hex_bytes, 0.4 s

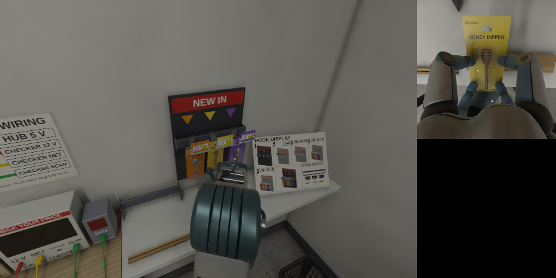R 23 618 508, -14 94 30, 92 23 -30, 67, tips 0 -43 156, 43 0 157, 0 43 157, -43 0 157. Base. Camera 728, 0 50 87, 100 0 0

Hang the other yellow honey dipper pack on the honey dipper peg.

9858735C8B1EB4080FACA800800800800800800800800800800800800800800800
